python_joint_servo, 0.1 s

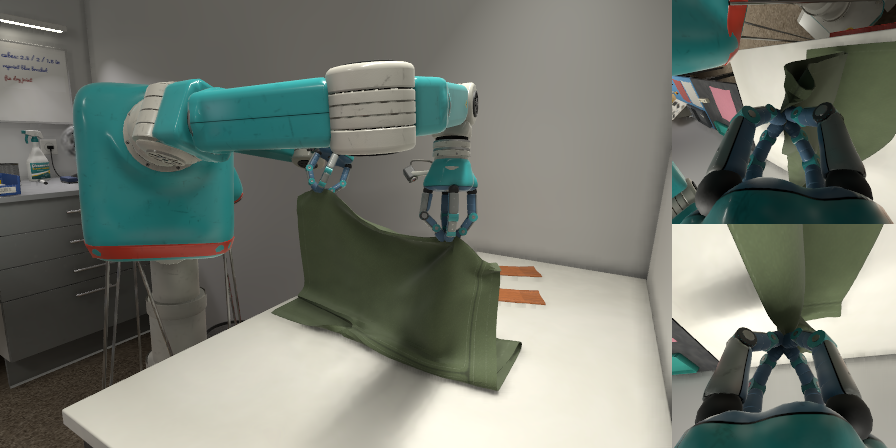R joints 75 67 -62 99 90 -103 69, 465 -341 1014, -5 -16 -99, 93 -36 1, 2, tips 0 -9 120, 6 0 118, 0 6 118, -8 0 119. L joints 80 11 -49 88 105 -95 -8, 303 -93 1060, -47 -30 -83, 9 92 -38, 5, tips 0 10 120, 5 0 117, 0 -8 118, -8 0 119. Torso joints 454. Base. Camera 106 -941 1177, 26 94 -21, 96 -26 2
right.servo_j([1.306, 1.164, -1.081, 1.734, 1.563, -1.796, 1.208])
right.gripper.move(0.002)
right.move_thumb(0.000, -0.009, 0.120)
right.move_index(0.006, 0.000, 0.118)
right.move_middle(0.000, 0.006, 0.118)
right.move_ring(-0.008, 0.000, 0.119)
left.servo_j([1.396, 0.193, -0.858, 1.530, 1.833, -1.664, -0.146])
left.gripper.move(0.005)
left.move_thumb(0.000, 0.010, 0.120)
left.move_index(0.005, 0.000, 0.117)
left.move_middle(0.000, -0.008, 0.118)
left.move_ring(-0.008, 0.000, 0.119)
torso.move(0.454)
base.move(0.000, 0.000, 0.000)

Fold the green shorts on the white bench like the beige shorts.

right.servo_j([1.282, 1.243, -1.066, 1.814, 1.584, -1.807, 1.210])
right.gripper.move(0.000)
right.move_thumb(0.000, 0.010, 0.106)
right.move_index(-0.020, 0.000, 0.098)
right.move_middle(0.000, -0.019, 0.098)
right.move_ring(0.018, 0.000, 0.098)
left.servo_j([1.386, 0.134, -0.849, 1.534, 1.846, -1.619, -0.099])
left.gripper.move(0.000)
left.move_thumb(0.000, -0.009, 0.106)
left.move_index(-0.018, 0.000, 0.099)
left.move_middle(0.000, 0.016, 0.099)
left.move_ring(0.017, 0.000, 0.099)
